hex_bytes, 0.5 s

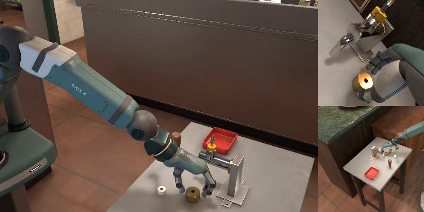R 89 615 638, 10 99 -2, 97 -10 -23, 46, tips 15 16 125, 24 77 125, 6 77 125. Camera 1490, 0 49 87, 100 1 0

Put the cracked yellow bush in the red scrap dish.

8EA8FB3AD53781D79F907800800800800800800800800800
